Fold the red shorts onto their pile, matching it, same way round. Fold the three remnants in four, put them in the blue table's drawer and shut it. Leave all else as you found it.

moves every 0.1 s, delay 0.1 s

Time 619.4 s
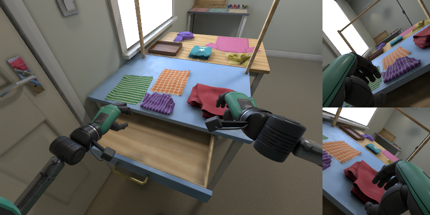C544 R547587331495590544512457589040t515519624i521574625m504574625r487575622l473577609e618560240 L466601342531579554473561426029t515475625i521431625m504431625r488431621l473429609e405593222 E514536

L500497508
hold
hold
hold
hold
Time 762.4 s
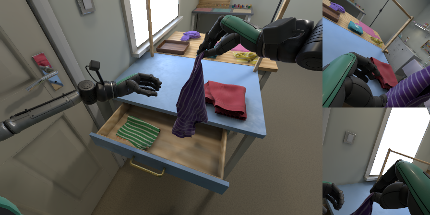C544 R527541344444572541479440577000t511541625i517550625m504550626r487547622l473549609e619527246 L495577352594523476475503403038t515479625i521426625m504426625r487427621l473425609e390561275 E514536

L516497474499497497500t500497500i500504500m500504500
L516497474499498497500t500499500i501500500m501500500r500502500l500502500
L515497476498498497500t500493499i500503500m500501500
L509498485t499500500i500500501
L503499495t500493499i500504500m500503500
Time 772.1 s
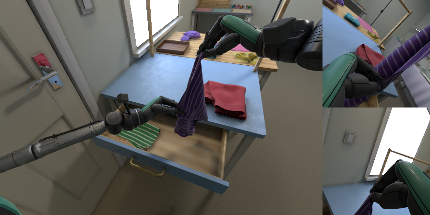C544 R527541344444572541479440577000t511540625i517549625m504550627r487547622l473549609e619527246 L515590337597517481480502402000t514456625i522446626m504448626r487453622l472451609e395573274 E514536

Lt503475490
hold
hold
hold
R500501499500503499500 L496496505503504504500
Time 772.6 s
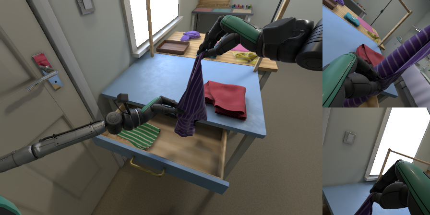C544 R527541344444572541479440577000t511540625i517549625m504550627r487547622l473549609e619527246 L515590337597517481480502402000t514456625i522446626m504448626r487453622l472451609e395573274 E514536

R500501500501507499500 L493493511507508507500
R500501500502509499500 L491492514508510509500
R500501500502509499500 L491492513508510509500
R500500500502508499500 L491492513508510509500
R500500500501508499500 L492492513508510509500
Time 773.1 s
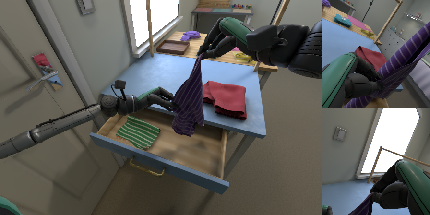C544 R528541344452572550488438578000t511540625i517549625m504550626r487547622l473549609e619532247 L511587342589533469464510407000t514456625i522446626m504448626r487453622l472451609e396569278 E514536

R500501500501509499500 L492491513508510508500
R500501501501509499500 L492491512508509508500
R500501501502507498500 L491489512510504507500
R501501501502507498500 L490486512513498506500
R501502501502507498500 L489484510514495505500
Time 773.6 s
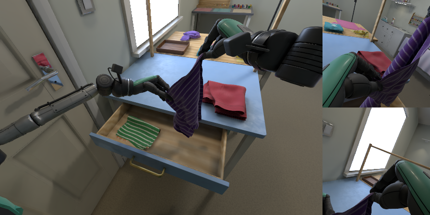C544 R528542345461572558498436577000t512540625i517549625m504549626r487547622l473549609e617535250 L506583349579551465451519415000t514456625i522446626m504448626r487453622l472451609e398565284 E514536

R500502501502507498500 L489484510514495504500
R501501502502507498500 L489485511514495504500
R501501502502507498500 L489485511513495504500
R501502502502507498500 L490485510513495504500
R501502502502507498500 L490485510514495505500
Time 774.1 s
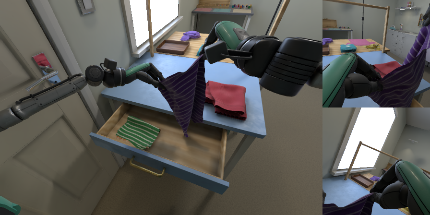C544 R529543346472571565505434575000t512540625i517549625m504549626r487547622l473549609e615536253 L500575356576564488456536418000t514456625i522446626m504448626r487453622l472451609e394559282 E514536

R501502501502507499500 L490486510514495505500
R501502501502507499500 L490486510513495504500
R500502501502507498500 L491485508512493504500
R500501501502506498500e494498508 L492484505511492504500
R501501501501505499500 L492484503511491503500
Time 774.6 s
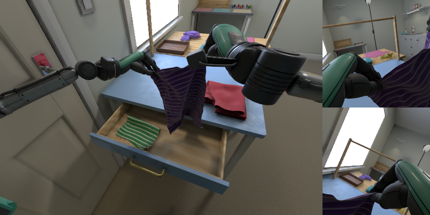C544 R530544347483569570513431571000t512540625i517549625m504549626r487547622l473549609e612538257 L494567362570570513461552424000t514456625i522446626m504448626r487453622l472451609e390553280 E514536

R501501501501505499500 L493484502511491503500
R500502501502505498500 L494484502511491504500
R500502501502505498500 L493484503511491504500
R501502502501506499500 L493484504511491503500
R501502502501506499500 L493485504511491503500
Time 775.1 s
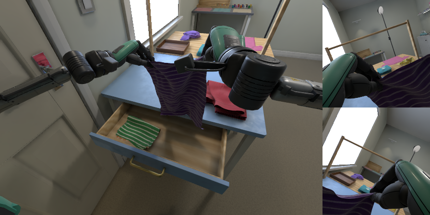C544 R531545348492567574518428567000t512540625i517549625m504549626r487547622l473549609e609538261 L490558364561569538469565430000t514456625i522446626m504448626r487453622l472451609e387552277 E514536

R500502501502506498500 L494485503509491503500
R500501501502506498500 L495486502507491503500
R499502501502505499500 L496487501506490503500
R500502501502505499500 L496487501506490503500
R500502502502506498500 L496486501506491503500
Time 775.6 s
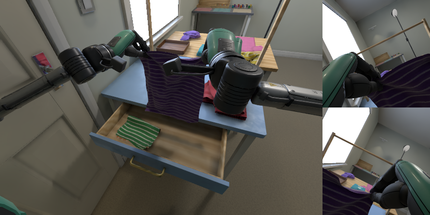C544 R531546349501565576523426563000t512540625i517549625m504549626r487547622l473549609e605539265 L487551366549566557477573436000t514456625i522446626m504448626r487453622l472451609e388557276 E514536

R500502502502506498500 L497487501506492503500e505503505
L498492501504494502500
hold
hold
hold
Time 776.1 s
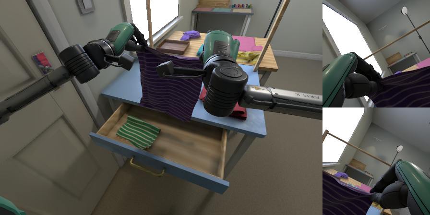C544 R531547349507563577525424560000t512540625i517549625m504549626r487547622l473549609e602540268 L485546367540563566481577439000t514456625i522446626m504448626r487453622l472451609e390559278 E514536

hold
hold
hold
hold
hold
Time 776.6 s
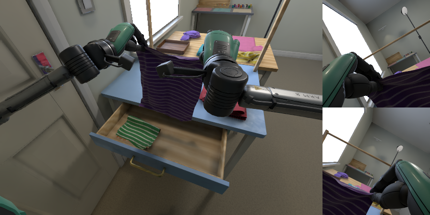C544 R531547349507563577525424560000t512540625i517549625m504549626r487547622l473549609e602540268 L485546367540563566481577439000t514456625i522446626m504448626r487453622l472451609e390559278 E514536

hold
hold
hold
hold
hold
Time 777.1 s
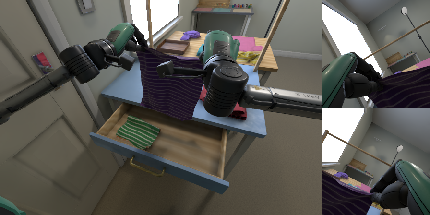C544 R531547349507563577525424560000t512540625i517549625m504549626r487547622l473549609e602540268 L485546367540563566481577439000t514456625i522446626m504448626r487453622l472451609e390559278 E514536

hold
hold
hold
hold
hold
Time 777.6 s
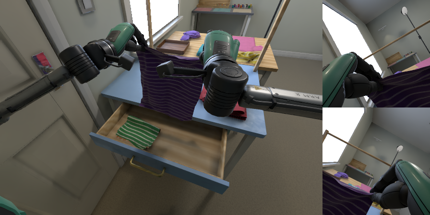C544 R531547349507563577525424560000t512540625i517549625m504549626r487547622l473549609e602540268 L485546367540563566481577439000t514456625i522446626m504448626r487453622l472451609e390559278 E514536

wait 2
Le505512499
Le511525498
Le516531498
Le519532498
L500500500e522533497
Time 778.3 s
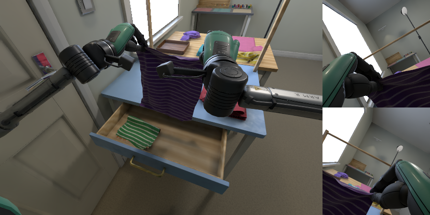C544 R531547350507563577525424560000t512540625i517549625m504549626r487547622l473549609e602540268 L485546367541563566481577439000t514456625i522446626m504448626r487453622l472451609e395568278 E514536

Le526533496
Le529533496
L499500500e527527497
L500501500e516515498
Le505504500
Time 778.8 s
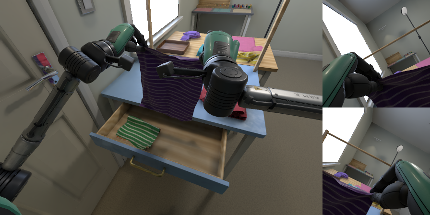C544 R531547350507563577525424560000t512540625i517549625m504549626r487547622l473549609e602540268 L485546367541563566481577439000t514456625i522446626m504448626r487453622l472451609e408584276 E514536

L500499499500500500500
hold
hold
L500500500
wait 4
R493502502e494498505 L493502502
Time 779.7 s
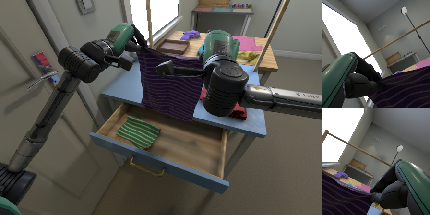C544 R531547349507563577525424560000t512540625i517549625m504549626r487547622l473549609e602540268 L485546367541563566481577439000t514456625i522446626m504448626r487453622l472451609e409585275 E514536

R486505505e488499510 L486504505499500501500
R483506506499500500500e485501511 L483506506
R483506506 L483506506
R484505505 L484506505499500500500
R484506505499500500500 L485506505
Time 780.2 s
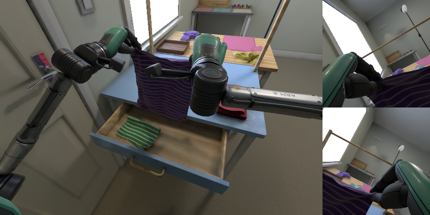C544 R525549352507564577525424561000t512540625i517549625m504549626r487547622l473549609e597540272 L479549370540564566480576438000t514456625i522446626m504448626r487453622l472451609e404583273 E514536

R484506506 L485505506
R484506506 L484506506
R484506505499500501500e486500508 L484506506499500501500
R485505505 L485505505
R491503503 L490503503
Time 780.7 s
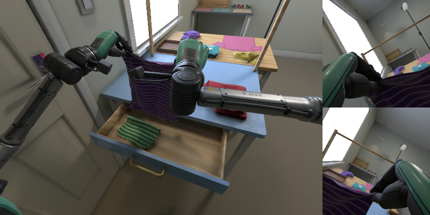C544 R516553355507565576525426562000t512540625i517549625m504549626r487547622l473549609e588542277 L470553373540565565480575437000t514456625i522446626m504448626r487453622l472451609e398580269 E514536

hold
hold
hold
hold
hold
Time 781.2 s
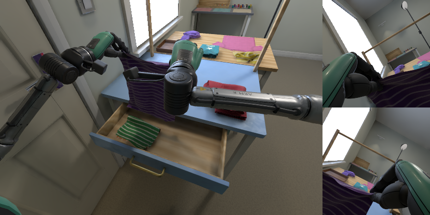C544 R514554356506565576526426562000t512540625i517549625m504549626r487547622l473549609e586542278 L467554374540565564480575437000t514456625i522446626m504448626r487453622l472451609e397579268 E514536

hold
B501500500
B507500500
B516499500
B525499500
B530499500
B532499500
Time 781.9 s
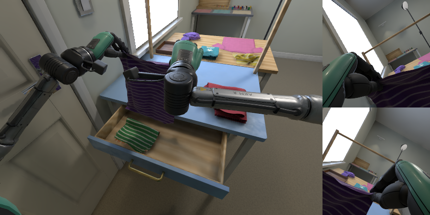C544 R514553356507565576525425562000t512540625i517549625m504549626r487547622l473549609e586542279 L468553374540565565480575437000t514456625i522446626m504448626r487453622l472451609e397579269 E514536

B530499500
B526499500
B519500500
B510500500
hold
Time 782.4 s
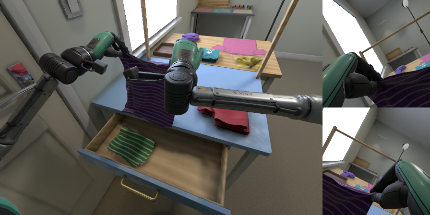C544 R514554356506565575526426562000t512540625i517549625m504549626r487547622l473549609e586542277 L467554374540566564480574436000t514456625i522446626m504448626r487453622l472451609e396579267 E514536

hold
hold
hold
hold
hold
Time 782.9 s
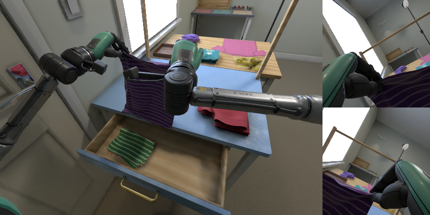C544 R514554356506565576526426562000t512540625i517549625m504549626r487547622l473549609e586542278 L467553374540565564480575437000t514456625i522446626m504448626r487453622l472451609e397579268 E514536

hold
hold
hold
hold
hold
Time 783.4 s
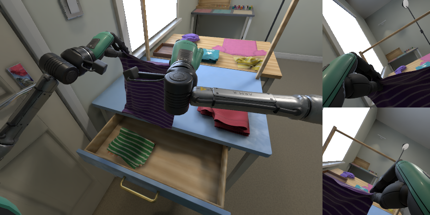C544 R514554356506565576526426562000t512540625i517549625m504549626r487547622l473549609e586542278 L467553374540565564480575437000t514456625i522446626m504448626r487453622l472451609e397579268 E514536

hold
hold
hold
hold
hold
